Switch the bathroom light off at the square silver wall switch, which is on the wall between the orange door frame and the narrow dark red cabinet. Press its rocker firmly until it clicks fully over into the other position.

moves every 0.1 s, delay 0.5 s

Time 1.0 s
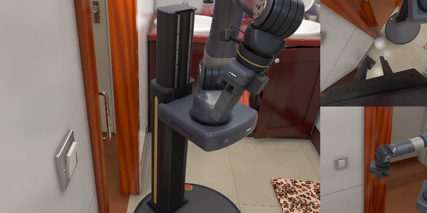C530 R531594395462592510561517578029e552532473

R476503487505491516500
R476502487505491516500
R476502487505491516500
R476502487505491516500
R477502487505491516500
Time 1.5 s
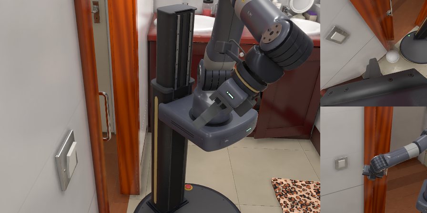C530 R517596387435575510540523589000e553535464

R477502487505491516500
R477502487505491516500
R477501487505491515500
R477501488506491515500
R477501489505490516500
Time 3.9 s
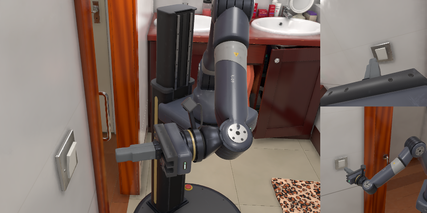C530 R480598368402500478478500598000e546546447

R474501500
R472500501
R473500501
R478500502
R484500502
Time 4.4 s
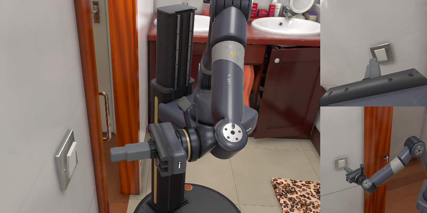C530 R475598368402500478478500598000e543547446

R489499501
R491499501
R493499501
R493500501
R491500501
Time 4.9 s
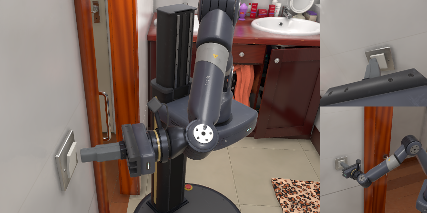C530 R462599369402500478478500598000e537548446

R491500502
R491500501
hold
hold
R496500501
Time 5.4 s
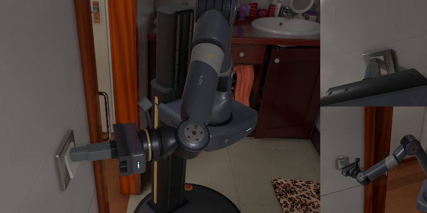C530 R459598369402500478478500598000e535549446

R503500501
R517500502
R531500502500500500540
R540498503500500500540
R540499506500500500540
R537499507500500500540
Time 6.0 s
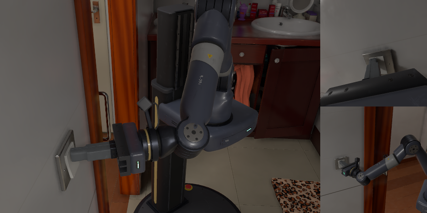C530 R459598369402500478478500598000e536548446

R532500507500500500540
R522499505500500500540
R513499504500500500540
R506500503500501500540
R502500501500500500540
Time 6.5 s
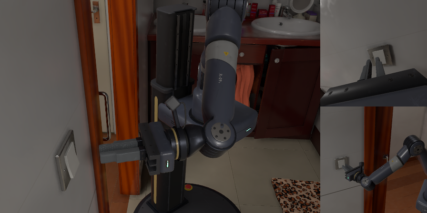C530 R476599370402500478478500598023e545546448

R500500500500500500540
R499499501500500500538
hold
hold
hold
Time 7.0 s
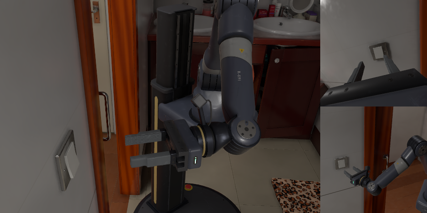C530 R485599372402500478478500598068e548545449

hold
hold
hold
hold
hold
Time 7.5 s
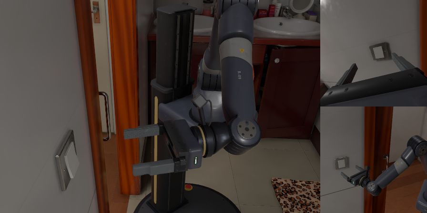C530 R485599372402500478478500598110e548545449

hold
hold
hold
hold
hold
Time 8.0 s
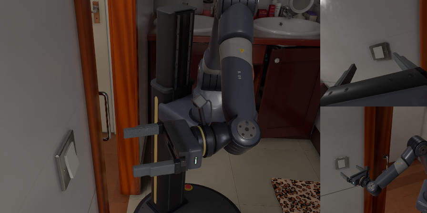C530 R485599372402500478478500598110e548545449

hold
hold
hold
hold
hold
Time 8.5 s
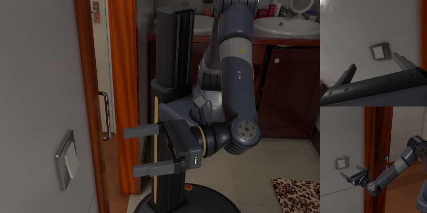C530 R485599372402500478478500598110e548545449

done
